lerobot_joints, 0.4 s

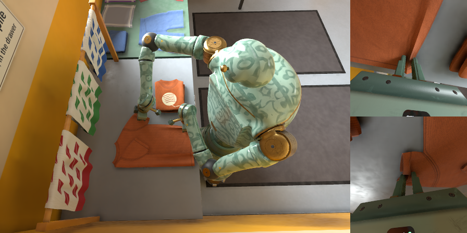R joints 93 46 -117 108 -149 76 -102, 506 -269 817, 32 -13 -94, 38 93 0, 17. L joints 50 -2 -83 104 93 -135 124, 281 -97 814, 1 1 -100, -37 -93 -1, 17. Torso joints 312. Base. Camera 494 265 1896, -16 -38 -91, -92 40 -1
{"right_j1.pos": 92.7, "right_j2.pos": 45.9, "right_j3.pos": -116.6, "right_j4.pos": 108.0, "right_j5.pos": -149.0, "right_j6.pos": 76.0, "right_j7.pos": -102.1, "right_grip.pos": 15, "left_j1.pos": 49.6, "left_j2.pos": -2.5, "left_j3.pos": -82.9, "left_j4.pos": 103.6, "left_j5.pos": 92.6, "left_j6.pos": -135.3, "left_j7.pos": 123.9, "left_grip.pos": 16, "t1.pos": 312.0, "forward.pos": 0.0, "left.pos": 0.0, "turn_left.pos": 0.0}

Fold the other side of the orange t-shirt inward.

{"right_j1.pos": 92.3, "right_j2.pos": 44.6, "right_j3.pos": -116.4, "right_j4.pos": 106.9, "right_j5.pos": -148.6, "right_j6.pos": 76.1, "right_j7.pos": -101.9, "right_grip.pos": 7, "left_j1.pos": 49.4, "left_j2.pos": -1.1, "left_j3.pos": -82.6, "left_j4.pos": 104.3, "left_j5.pos": 92.4, "left_j6.pos": -135.0, "left_j7.pos": 123.2, "left_grip.pos": 9, "t1.pos": 311.7, "forward.pos": 0.0, "left.pos": 0.1, "turn_left.pos": 0.0}
